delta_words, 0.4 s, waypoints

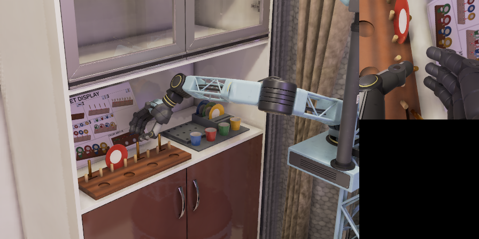R -176 827 1896, -66 75 0, -46 -41 79, 20, tips 0 -22 176, 30 20 178, 0 21 178, -30 20 178. Camera 970, 0 37 93, 100 1 0

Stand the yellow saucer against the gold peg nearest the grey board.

R right 88 down 5 away 120 tipaway 9 ccw 1 tipright 5 open 1t500499500i500500500m500500500r500500500
